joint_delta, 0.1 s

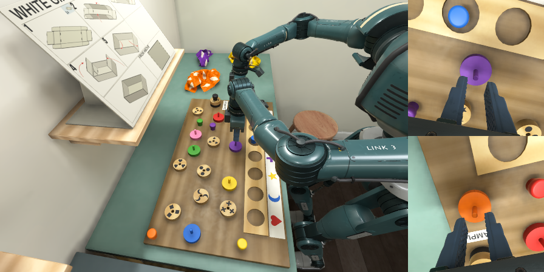R joints 73 56 -82 94 -100 84 -141, 482 -303 87, 1 1 -100, 0 100 1, 23. L joints 80 5 -91 74 -99 86 -110, 478 -40 93, 0 0 -100, 0 100 0, 23. Torso joints 427. Base. Camera 482 496 658, 15 -67 -73, -99 -16 -6

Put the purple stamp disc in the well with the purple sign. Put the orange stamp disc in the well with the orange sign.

L494500496498495493499500 B500500500
